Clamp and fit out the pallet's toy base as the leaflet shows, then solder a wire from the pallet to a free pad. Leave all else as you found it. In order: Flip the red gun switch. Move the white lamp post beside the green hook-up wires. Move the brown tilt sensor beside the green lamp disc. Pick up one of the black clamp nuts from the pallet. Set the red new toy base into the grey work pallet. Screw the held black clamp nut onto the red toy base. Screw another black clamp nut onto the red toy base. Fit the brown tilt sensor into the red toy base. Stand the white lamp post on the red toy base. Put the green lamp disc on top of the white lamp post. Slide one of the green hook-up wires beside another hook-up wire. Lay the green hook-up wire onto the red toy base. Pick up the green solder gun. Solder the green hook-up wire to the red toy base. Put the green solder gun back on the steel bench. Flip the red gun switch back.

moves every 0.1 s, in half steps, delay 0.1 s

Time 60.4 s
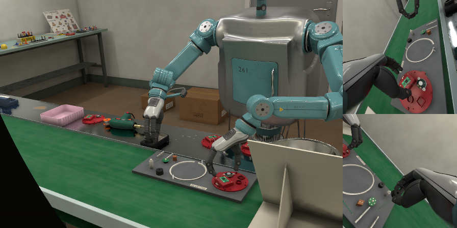C522 R475632527494598484464483408015t514530624i524562626m506559625e481612626 L531645489500600500597500526058t515490624i524417626m506416625e627598497

L500496503499438502500
L503496503500436500500
L503496503500436500500
L502498504500436500500e459514517
L502496504498436499500
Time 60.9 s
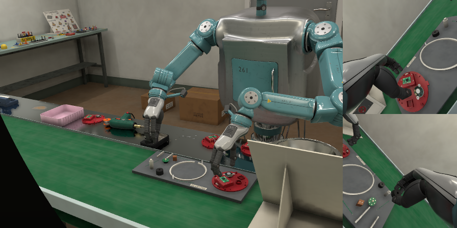C522 R475632527494598484464483408015t514530624i524562626m506559625e481612626 L532644490500600500566500575058t515490624i524417626m506416625e621604502

L502496504498438499500
L502498504500438500500
L502498504500438500500
L502496504501438498500
L502496504500438497500
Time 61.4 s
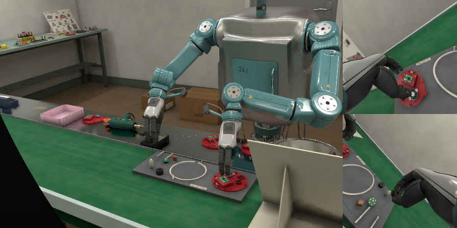C522 R475632527494598484464483408015t514530624i524562626m506559625e481612626 L532643491499600500513500599058t515490624i524417626m506416625e608608508

L498498506498442499500e448464499
L498498506500448500500e457422465
L504496498500456500500e466418462
L505498497500466500500e475442480
L503498500500480500500
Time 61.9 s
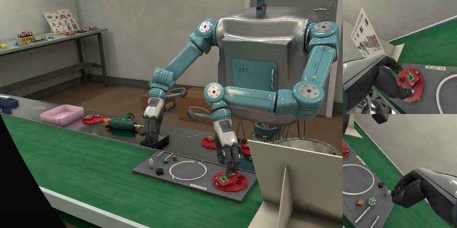C522 R475632527494598484464483408015t514530624i524562626m506559625e481612626 L532642492500600500463500593058t515490624i524417626m506416625e596597506

Rt502519494m500489495 L500498500501492498500e491486498
hold
hold
hold
hold
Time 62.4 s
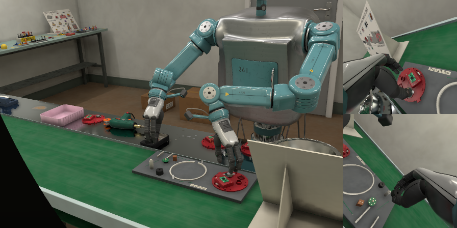C522 R475632527494598484464483408015t515530624i524561626m507559625e481612626 L533642491500600500455500589058t515490624i524417626m506416625e593592505

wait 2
L497520492t500502500i500498500m500499500e500498500
L496540483e498496499
L496544483500502500500e499500502
L496536489
L498530496
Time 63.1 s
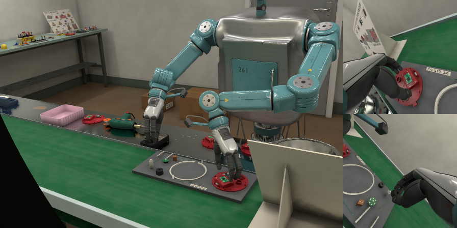C522 R475632527494598484464483408015t515530624i524561626m507559625e481612626 L532648489501600500455500589060t515491624i524415626m506416625e593592505

L500522500
L500512500
L500504500
Rt503519494
Lm500499500
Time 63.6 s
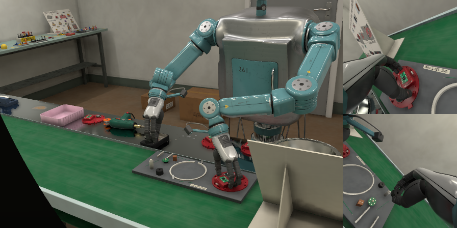C522 R475632527494598484464483408015t515530624i524561626m507559625e481612626 L532653488500600500456500590061t515491624i524415626m506416625e592594506

Lt500497500i500502500m500503500
Lt500495500i500505500m500505500
hold
Lt500495500i500505500m500505500
Lt500496500i500505500m500499500
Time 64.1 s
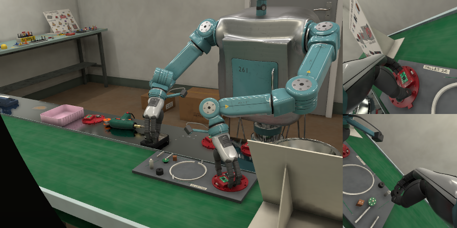C522 R475632527494598484464483408015t516530624i524562626m507559625e481612626 L532653488500600500456500590054t515488624i524419626m506419625e592594506

Lt500496500i500501500m500499500
Lt500496500
R499498502497500500500 L497498503500502500500i500503500m500503500
R493486508486498504500 L489484509500510500500t501489499i499508499m500507499
R487470518474496509500 L477468517500522500500t501483497i499512499m500510498
R481458528461494514500 L455470533500538500500t502481497m500509498
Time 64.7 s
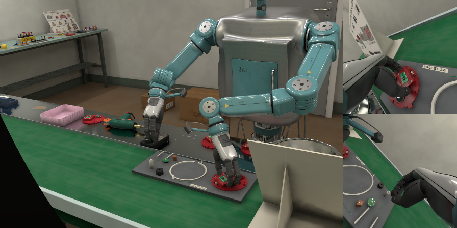C522 R475631527493598480465478409015t516530624i524562626m507559625e481612628 L531652489500600500459500591049t515485625i524420626m506420625e592593506

R478452531456492517500 L439482545500554500500t502479496i499511498m500510498
R481456528458492514500 L431490551500562500500i499512498e478484507
R483462522464492511500 L431492551500564500500e478482507
R487472518472494510500 L431492551500562500500e479484508
R490480515479496508500 L431494551502560501500e479488511
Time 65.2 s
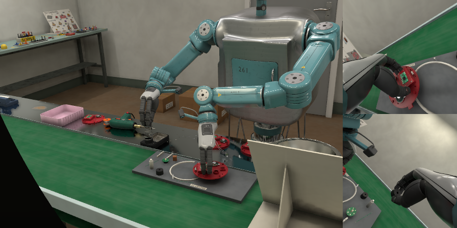C522 R469619533484583446475444421015t516530624i524562626m507559625e481613648 L516647500501600500506500600047t515484624i524422625m507421625e587589508

R493490508 L439494545502556501500e484490510
R499496502496500502500 L450496539502548501500e486492509
L466508526500532503500e489498509
L480518514499518502500e493506508
L492514506
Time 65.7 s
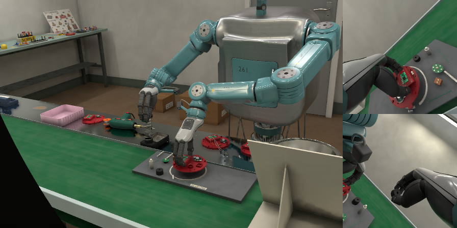C522 R468616534482576438479435427015t516530624i524562626m507559625e482613652 L501646511500600500550500587047t515484624i524422625m507421625e583587511

L499506502
L500500500502500501500
Rt500519494
hold
hold
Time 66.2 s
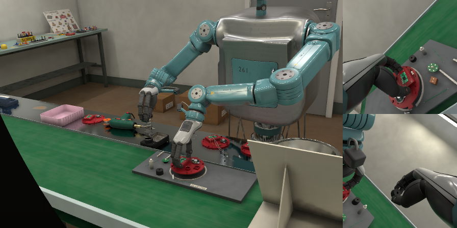C522 R468616534482576438479436427015t516530624i524562626m507559625e482614652 L500648512500600500552500585047t515484624i524422625m507421625e582588511

hold
L503504497501500498500
L501510496503500497500
L501516496
L500520500
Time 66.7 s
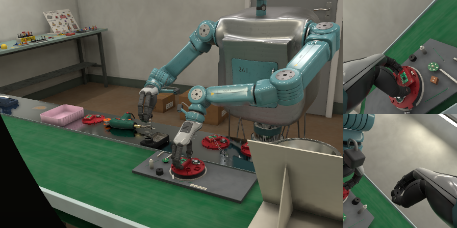C522 R468616534482576438479436426015t515530624i524562626m507559625e482614652 L500649512501600501552499585047t515484624i524422625m507421625e582588511

L500518500
L500512500
L500506500
hold
hold
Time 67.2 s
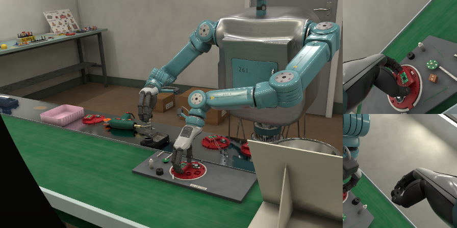C522 R468616534482576438479436427015t515530624i524562626m507559625e482614652 L500653512501600501552499585047t515484624i524422625m507421625e582590512

Lt501490498i499505499m499505499
Lt500499500i500500501m500501500
Lt500501500i500499500m500499500
Lt500501500i500498500m500498500
Lt500501500i500497500m500498500
Lt500502500i500497500m500497500
Lt500504500i500495500m500495500
Li500495500m500495500
Lt500502500i500495500m500495500
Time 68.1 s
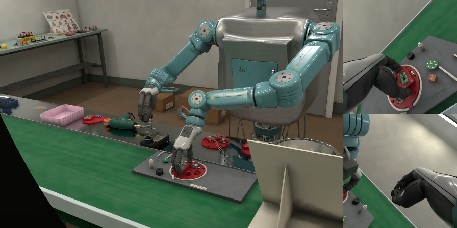C522 R468616534482576438479436427015t515530624i524562626m507559625e482614652 L500653512501600501552499585056t515489624i524418625m507417625e582590512

Li500496500
R505508488506496500500
R516524466518486500500
R529542446530476500500 L504490495499502502500m500500501
R537552431537470500500 L512468489495504506500
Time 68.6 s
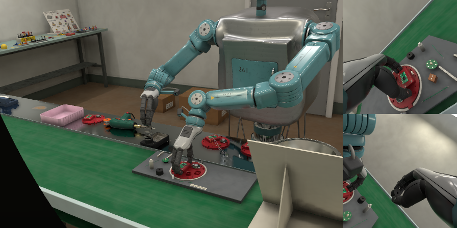C522 R471620530486582444484442420015t515530624i524562626m507559625e480612649 L500653512501600501553499585062t515490624i524414625m507413625e582590512

R542556425540466500500 L529460473484510515500i500502500m500502500
R543558424543464500500 L555476453470518525500i500503500m500503500e583492439
R545560422543464500500 L571494440462524534500e609502436
R546558421543466500500 L577498437460526537500e621510447
R542554428540468500500 L574500443462526534500e618514463
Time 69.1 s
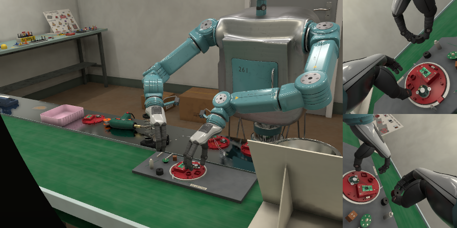C522 R482636511498597476513477404015t515530624i524562626m507559625e475602620 L512646500479595479561530573059t515490624i524416625m507416626e599588500

R536548435534472501500 L563500449468524530500e605512478
R527542454526480501500 L551504460473518524500e584512489
R517538475514488502500 L539504468479514518500e561508495
R505530491 L524506481487510512500
R500514497502498501500t502519494m499488494 L511512491
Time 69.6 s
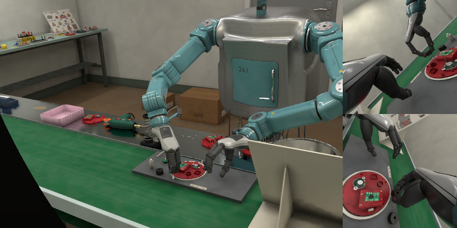C522 R490648499500600500532500405015t515530624i524562626m507559625e487595593 L525646488453580462562560551059t515490624i524416625m507416626e624591495

R498502499500500500500 L503518497
L500520500
L500518500
L500520500
L498520499
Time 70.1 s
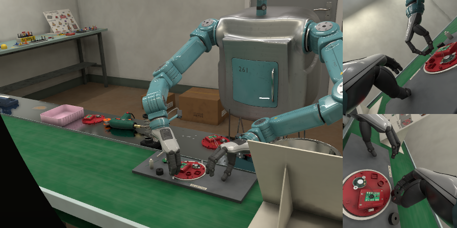C522 R490649499500600500532500405015t516530624i524562626m507559625e488595592 L526649488452579462562562549056t514488624i524416625m507416626e626594495

Lt501504500
Lt502506501
Lt502507501
Lt503508501
Lt503509501
Lt503510501
R497504497
L498518496t503511500
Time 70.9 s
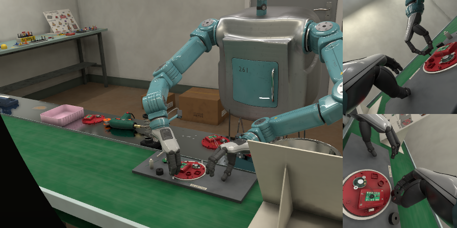C522 R490649499500600500532500405015t516530624i524562626m507559625e488595592 L526649488452579462562561550055t514487624i524416625m507416626e626594495

Lt504511500
Lt504512500
hold
Lt504512500
R500504494 Lt504513500
R498508493
R498510493 Lt504514500
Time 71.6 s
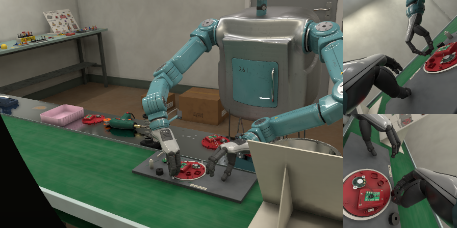C522 R490650499500600500532500405015t516530624i524562626m507559625e488595591 L526649488452579462562561549056t515488624i524416625m507416626e626594495

R497514497 Lt503514499
R498512499
R500510497 Lt503514499
R500506497
Lt503514500
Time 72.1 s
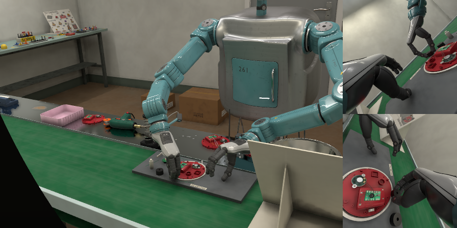C522 R490652498500600500532500405016t516529624i524561626m507558625e490596590 L526649488452579462562561549058t515489624i524416625m507416626e626594495

hold
Lt503515500
R498504499502502501500
R498504499502514501500
R498504499500528500500t500519494i499492497
R498504499498542499500 Lt503514499
R498504499501552498500
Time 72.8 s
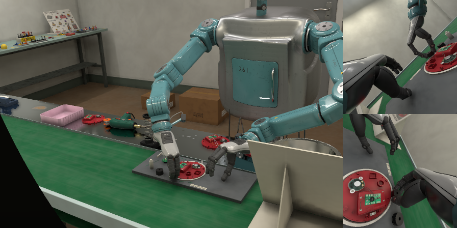C522 R490652498499600499518500402016t515529624i524561625m507559625e489597592 L526649487452579462562561549058t515490625i524416625m507416626e626593495

R498504499501556498500
R498504499500556500500
R498502499500556500500t503520494i499493498
R498502499500554500500 Lt503514499
R500502497500546500500
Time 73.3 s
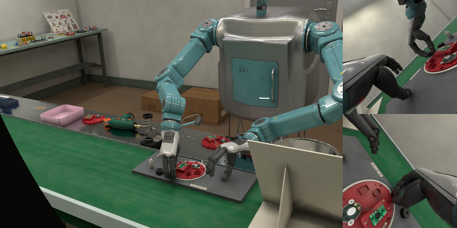C522 R490652498500600500468500405016t514529624i524560625m507559625e489600594 L526649488452579462562561549058t515489624i524416625m507416626e626594495

R500502497500536500500 Lt503513499
R500502497500522500500
Lt503511499
hold
hold
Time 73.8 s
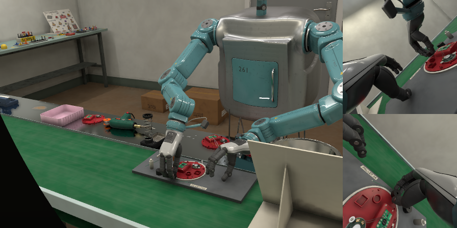C522 R490652499499600500448500415016t514529624i524560625m507559625e493602592 L526649487452579462562561549058t515489623i524416625m507416626e626594495

Rt503515496i499495498m499492496 Lt504510500
Rt501505499i500498500m500497499 Lt504509500
Rt500499500i500501500m500501500 Lt504508500
Rt500499500i500501500m500502500 Lt504507500
Rt500499500i500502500m500502500
Rt500498500i500503500m500503500
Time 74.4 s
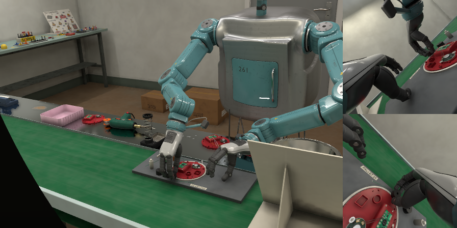C522 R490652498499600500448500415019t514526625i525561625m507560625e493602592 L526649488452579462562561549057t516488622i524416625m507416626e626594495

Rt501495500i500507500m500508500
Rt501491499i500511500m500512500
Rt501494500i499509500 Lt504507501
Rt501498500
Lt504506501
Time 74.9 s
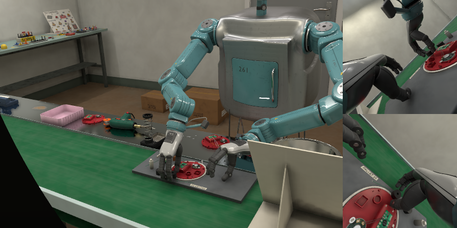C522 R490652498499600500448500415039t515519624i524572625m507572625e493602592 L526649488452579462562561549057t516488622i524416625m507416626e626594495

hold
R498502496t500501500
R504502477497498500500 Lt504506501
R510500458493496502500
R500500455490494505500m500500501 Lt504505501
R484500464492494506500
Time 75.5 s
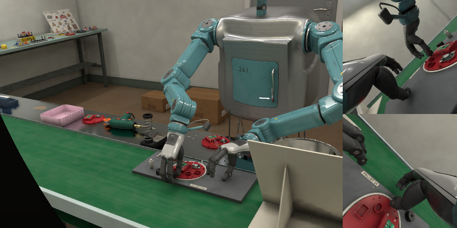C522 R492652493498600497450496414040t515518625i524573625m507573625e496601589 L526650488452579462562561549056t516487622i524416625m507416626e626594495

R469502481495494503500t499503500 Lt504505501
R461500495496496502500
R461502514497496503500t496503499e472498520
R471504530499494502500t494500499 Lt503506501
R490508536500494500500t493496500 Lt503507501
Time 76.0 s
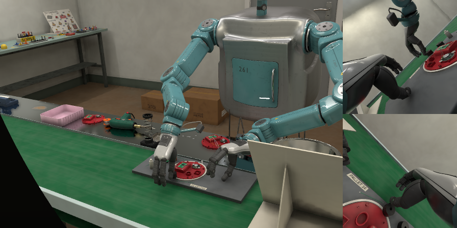C522 R484651490495600492454491412032t518526624i524573625m507573626e495599587 L526650488452579462562561549055t516486622i524416625m507416626e626594495

R509508535501494498500t495493501 Lt503507502
R528506522501494498500t498492501 Lt503507502
R536504505501494498500t501494501 Lt503508502
R534502485500494500500 Lt504508501
R528502471t505499501
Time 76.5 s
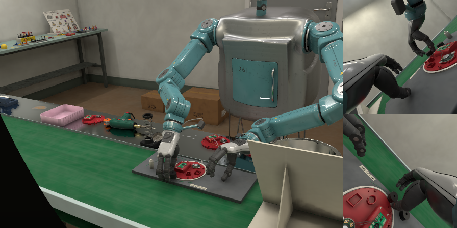C522 R489652496496600492459491409041t509517624i524573625m507573626e490602594 L526649488452579462562561549055t515487624i524416625m507416626e626594495

R512502465500496500500t507503500 Lt504509501
R493500462500494500500t508507500
R474500472500494500500t505510499 Lt504510501
R462502488500496500500t501510499 Lt504511500
R461502508500496500500t497509499 Lt503511500
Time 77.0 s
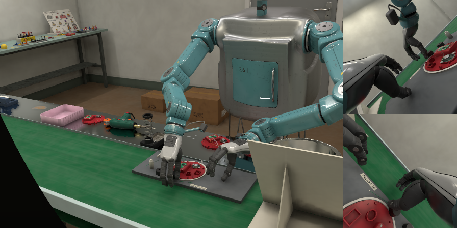C522 R489652489497600492463491407041t521517625i524573625m507573626e495599588 L526649488452579462562561549055t516487624i524416625m507416626e626594495

R466504523500494500500t494505499 Lt503512500
R484506534500494500500t493500500
R501508535500494500500t493494501 Lt503512500
R520508526501494498500t496490502 Lt503512500
R535508512501494498500t499488502 Lt503513500
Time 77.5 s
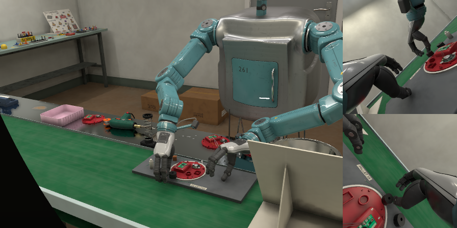C522 R485651495497600491468490406029t513530623i524573625m507573626e490601594 L526649488452579462562561549056t515488624i524416625m507416626e626593495

R538506493t502489502e507498492
R534504477501496498500t507493501e515490476
R518500465501494498500t509498501
R500500460500494500500t509505501 Lt504513499
R480500469500494500500t506509500
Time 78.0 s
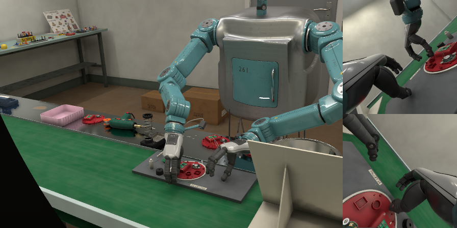C522 R492652491498600492472492404048t515510625i524573625m507573626e492600592 L526649488452579462562561549057t515488624i524416625m507416626e626594495

R465500482t502511499 Lt503514499
R459502504499496502500t498510499
R463504521499494502500t495506499
R478506534500494500500t493501500 Lt502513500
R497508537501494498500t492495501 Lt502512500
